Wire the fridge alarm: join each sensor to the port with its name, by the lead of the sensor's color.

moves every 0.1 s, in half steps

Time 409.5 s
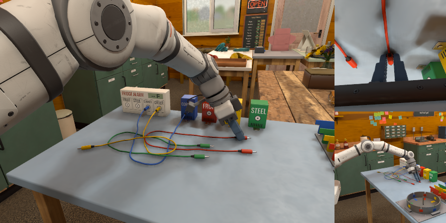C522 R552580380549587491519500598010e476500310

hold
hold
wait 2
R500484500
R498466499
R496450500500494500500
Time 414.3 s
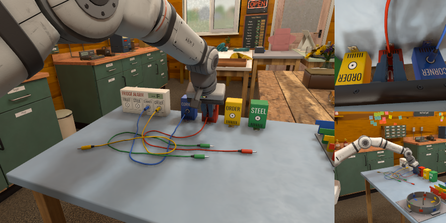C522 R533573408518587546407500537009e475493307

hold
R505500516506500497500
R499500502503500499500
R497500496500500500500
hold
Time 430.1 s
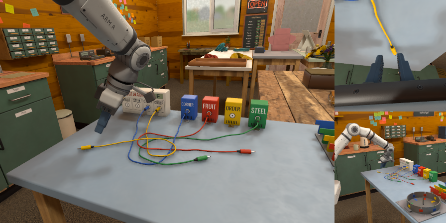C522 R447566376450587500501501400026e451468299

R434512491499468502500
R451512493497474501500
R466510495498482499500
R483506497500492500500
hold
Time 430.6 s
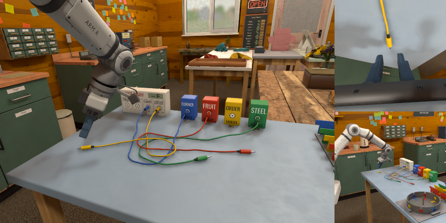C522 R438569374451587491518500402026e446470302

hold
hold
R500510500500498500500
R500522500
R500530500500496500500
R500530500
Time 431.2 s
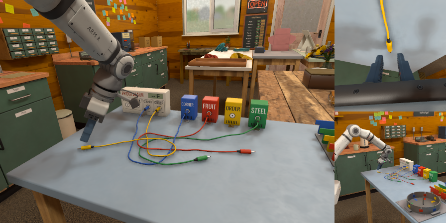C522 R438573374451587490519500402026e446471304

R502528501
R502526501
R500522500
R500520500
R500514500
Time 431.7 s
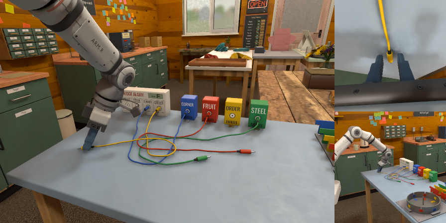C522 R438579374451587490520500402026e447474306

hold
hold
R500498500500498500474
hold
hold
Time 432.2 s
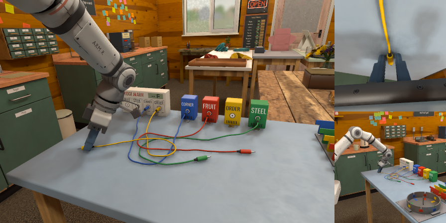C522 R438580374451587490521500402013e447475307

hold
hold
hold
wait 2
R500484500
R501466498500502500500
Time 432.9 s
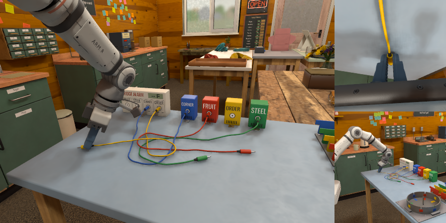C522 R438578375451587490521500402009e447475306

R509448500500508500500
R521444500500514500500
R537452502500522500500
R551466503500528500500
R561482506500534500500
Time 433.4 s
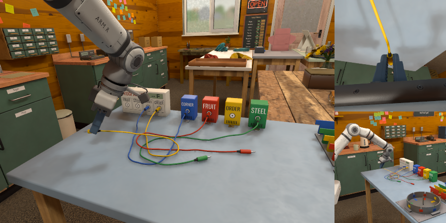C522 R447567375450587499503500400009e449469300

R565492506500538500500
R566498505500540500500
R568500506500540500500
R568500506500540500500
R570500507500540500500
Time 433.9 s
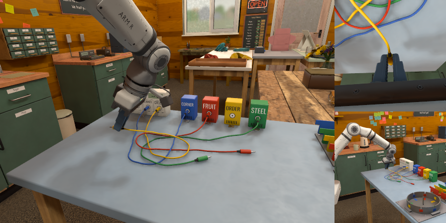C522 R464566377452587516468500405009e457467296

R571500505500540500500
R571500505500540500500
R569500504501540498500
R568500506501540498500
R568500506500540500500
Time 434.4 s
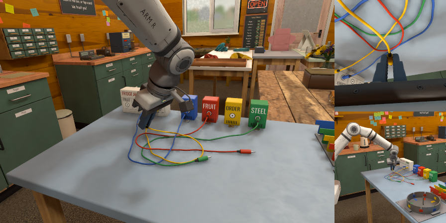C522 R482567379461587532437500423009e463467292

R571500505500540500500
R571500503500540500500
R571500503500540500500
R571500505500540500500
R571500503501540498500
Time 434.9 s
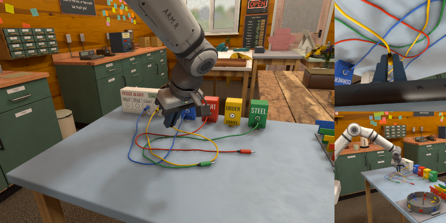C522 R500567380475587543413499450009e468468289

R571500503501540498500
R571500503500540500500
R571500503500540500500
R571498503500540500500
R571498500500540500500
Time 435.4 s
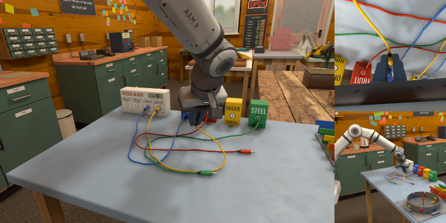C522 R519567381491587549401499484009e472469288

R572500501500540500500
R571502503501540498500
R572502506501540498500
R572506515500540500500
R571510528500540500500
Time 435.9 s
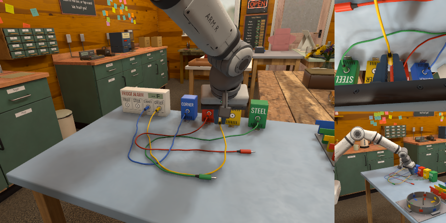C522 R538568383509587549402500519009e477474290

R563520544500534500500
R551522553501528498500
R536522550501520498500
R522516539501512498500
R509508521
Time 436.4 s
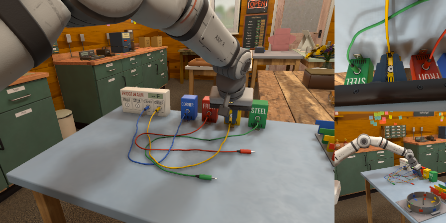C522 R548573394519587546407500537009e482488299

hold
hold
hold
R503500506499500502500
R508498511
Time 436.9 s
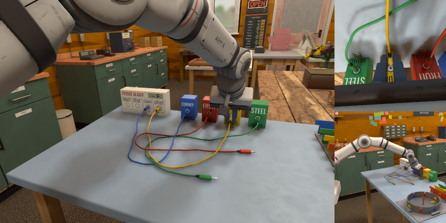C522 R548573395519587546407500537009e482490300

R508500514
R507498513
R506498515
R506500515
R506500515503500499500
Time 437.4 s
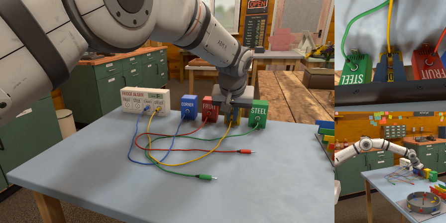C522 R550573399518587546407500537009e483494302

R506500517
R507498520504500497500
R510498524
R511498526505500498500
R512498532508500498500
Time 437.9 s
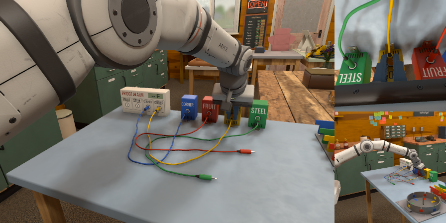C522 R551573401517588545407499537009e484499304

hold
hold
R506500515506500497500
R500500500503500499500
R499500497500500500500
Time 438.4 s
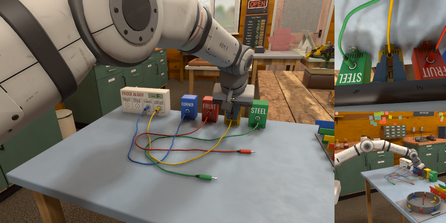C522 R551573401517588545407499537009e484498303

R499500497
hold
R499500497
R499500497500500500517
hold
hold
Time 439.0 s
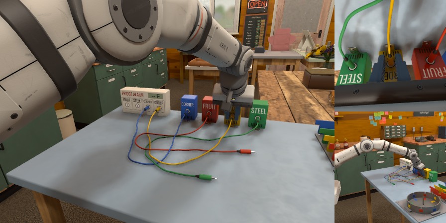C522 R551573400517588545407499537018e484497303

hold
R499496497
R496486491
R491476479500502500500
R489464466500506500500
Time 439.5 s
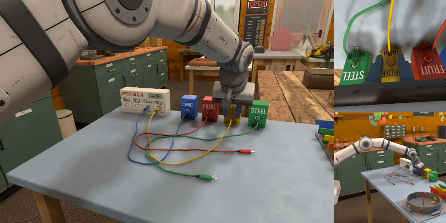C522 R550570397518588545408499538026e483494302

R487460458500512500500
R489468457500520500500
R495480460500528500500
R499492465500536500500
R501496466500538500500
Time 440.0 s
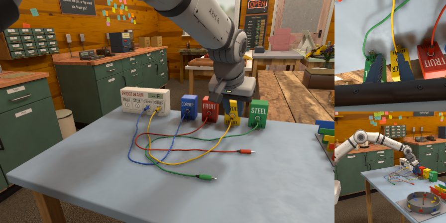C522 R548564387528587540419499559026e478480296

R501500469500540500500
R502500467500540500500
R501502469500540500500
R501500466501540498500
R501500466500540500500
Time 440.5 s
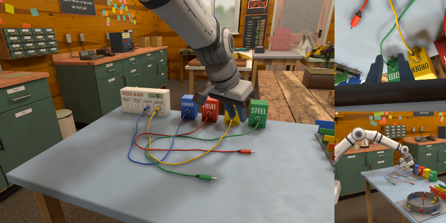C522 R549564379540587528444499583026e474476294

R500500468500540500500
R500500468500540500500
R500502468500540500500
R501502466500542500500
R501504466500540500500
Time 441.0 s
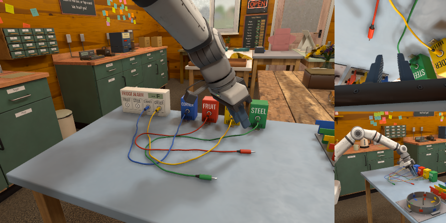C522 R549565370548587512477499597026e472474294

R498508467500540500500
R498512467498540499500
R497516469498536499500
R498516474500532500500
R498512478500524500500
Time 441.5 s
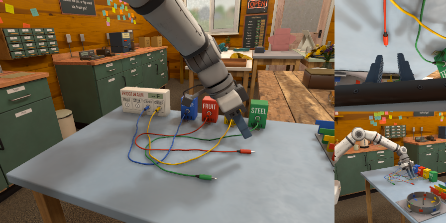C522 R548568363549587496509500600026e471475296

R499510486500516500500
R498506492500508500500
R499502497500504500500
hold
hold
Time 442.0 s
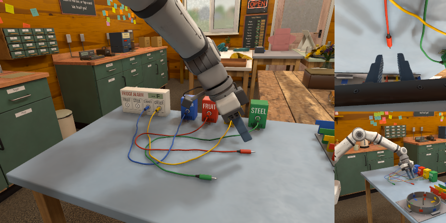C522 R548569361549587493514500599026e472476297

R500510500
R500522500
R500532500
R500532500
R498530499
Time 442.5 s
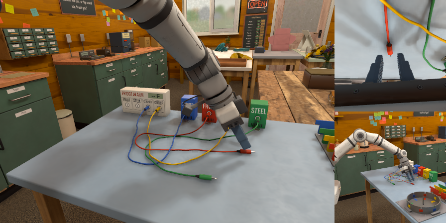C522 R548575361549587493514500599026e473479298

R500526500
R500524500
R500520500
R500512500
hold
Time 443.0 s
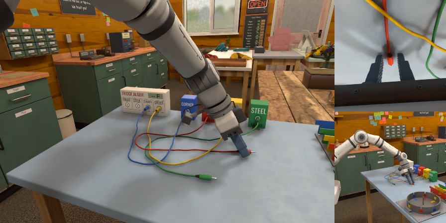C522 R548580361549587493514500599026e474481299

hold
R500500500500500500474
hold
hold
hold
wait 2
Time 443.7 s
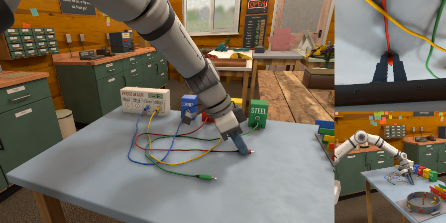C522 R548581361549587493514500599009e474481300

hold
hold
R498482499
R497466501
R484448507500494500500
R467444518500488500500
